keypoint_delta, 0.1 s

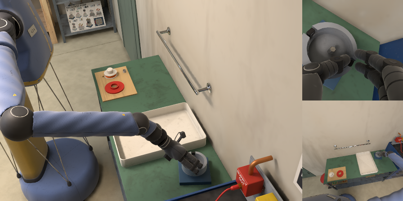R 103 1186 963, 64 76 -10, 43 -46 -78, 8, tips 0 -16 176, 15 13 177, -15 16 178. Base. Camera 1281, -5 64 77, 100 7 0

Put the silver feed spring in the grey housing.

R500500500498502504502498497t500498501i500504501m500501500
